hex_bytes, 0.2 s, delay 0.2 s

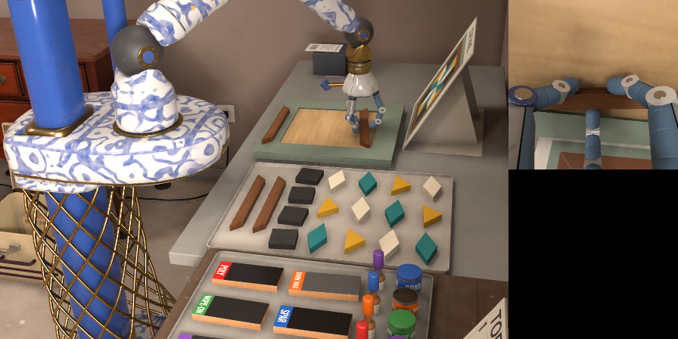R 235 760 1668, 3 100 0, 61 -2 79, 38, tips 0 -27 146, 23 13 146, -24 13 146. Base. Camera 1594, -3 46 88, 100 7 0

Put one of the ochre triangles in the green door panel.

7D481A7F57C7791851BB0800800800800800800800800800800800800
